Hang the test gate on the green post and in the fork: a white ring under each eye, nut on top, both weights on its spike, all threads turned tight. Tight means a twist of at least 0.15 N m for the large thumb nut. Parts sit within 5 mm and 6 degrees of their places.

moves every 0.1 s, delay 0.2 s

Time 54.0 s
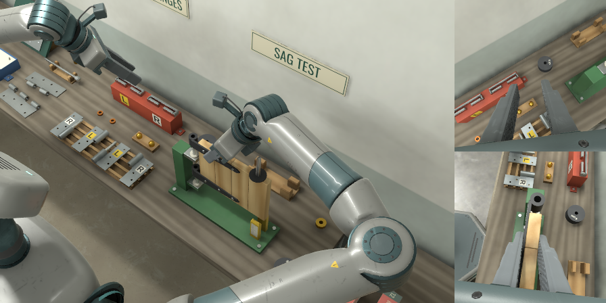C551 R490745444459585533562500578021e559689347 L443723489551582525544500410034e336704496

R500518498e501508503
R500516498e501508503
R500512498e501507503
R500507498e500504503
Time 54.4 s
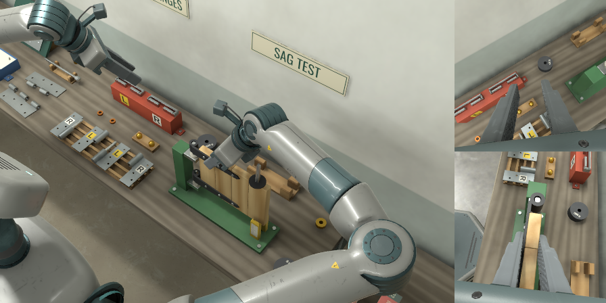C551 R490751443458585533562500578021e560692347 L443723489551582525544500410034e336704496

Re500502502
hold
R500498499
hold
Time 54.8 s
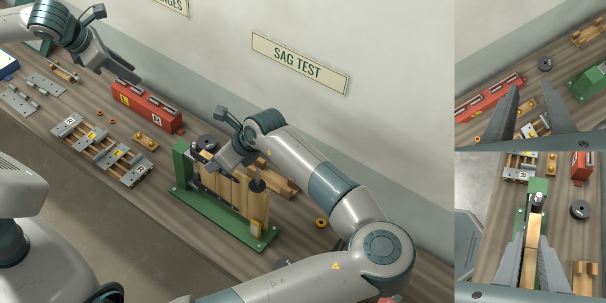C551 R490754443458585533562500578021e560694347 L443723489551582525544500410034e336704496

hold
R500499499500500499525
hold
R500500498
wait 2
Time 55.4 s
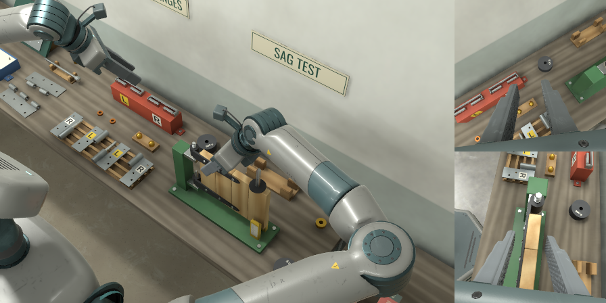C551 R490753443459585533562500578046e560694347 L443723489551582525544500410034e336704496

hold
hold
R504490495500500500497
R509479492
R517463487500499500500
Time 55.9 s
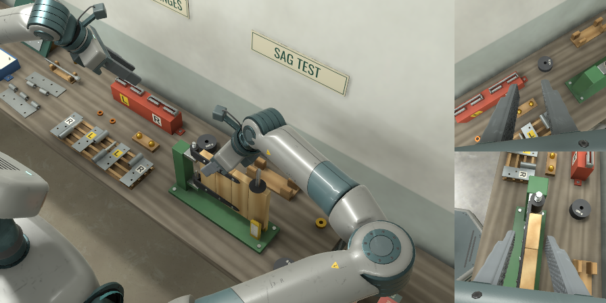C551 R490754443459585533562500578046e560694347 L443723489551582525544500410034e336704496

R522450483500497499500e501481479
R524440483498493498500e497475485
R523433485497489496500
R524431489496485494500
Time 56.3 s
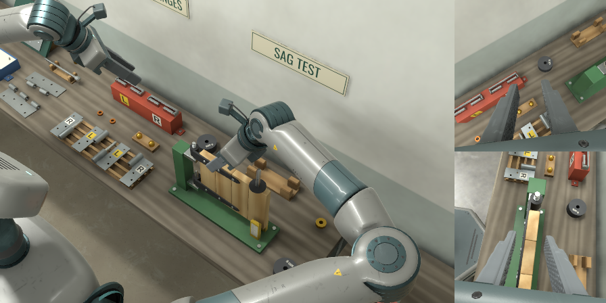C551 R495742440459585532561499579043e560688341 L443723489551582525544500410034e336704496

R528433491496481492500
R539443491496479491500
R551456490496478490500
R563472489496478490500e492489513
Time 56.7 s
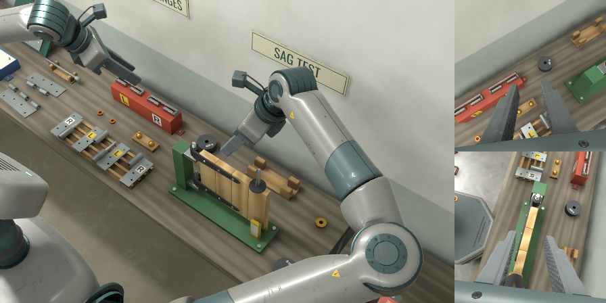C551 R504721436460589522547499588043e557679343 L443723489551582525544500410034e336704496

R571487488497479490500e495495511
R575500488498479489500e498501509
R575510489498479489500e499505509
R570522490499478488500
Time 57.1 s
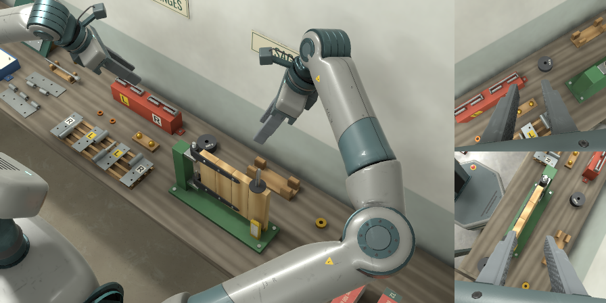C551 R521712433465593511528499596043e555677346 L443723489551582525544500410034e336704496

R562534491499478488500
R551549492500477488500
R541560494501478488500
R529568495501478488500
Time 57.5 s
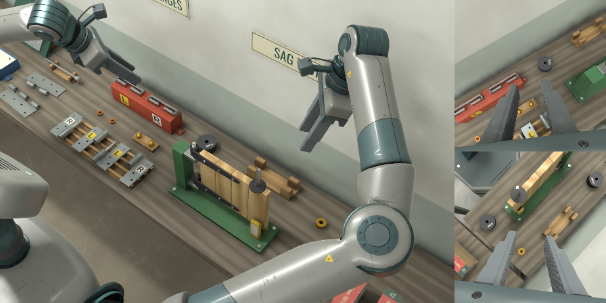C551 R543717430474597503504498600043e556679347 L443723489551582525544500410034e336704496

R521572496502480489500
R515574497502480490500e510532494
R513574498503481491500
R511574498502482491500
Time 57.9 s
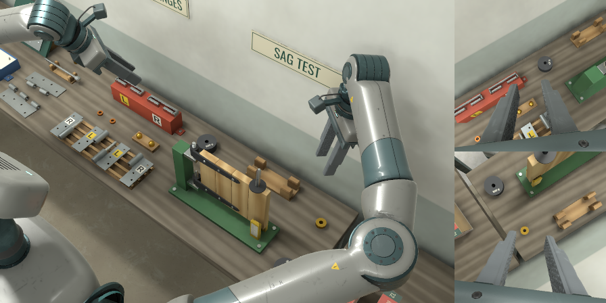C551 R555741428488599498477499597043e560692345 L443723489551582525544500410034e336704496

R509574498502484492500
R507572499502488494500
R505567499502491496500
R503555498e503525499
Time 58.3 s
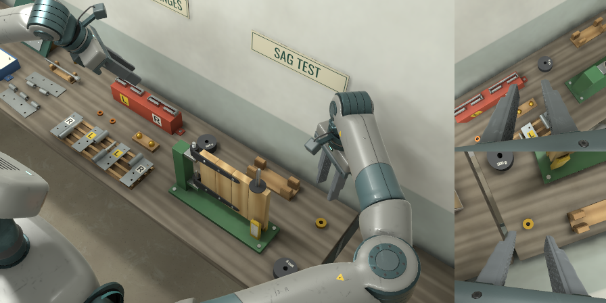C551 R558765428497600499458500591043e563702343 L443723489551582525544500410034e336704496

R501541498
R500524499
hold
hold
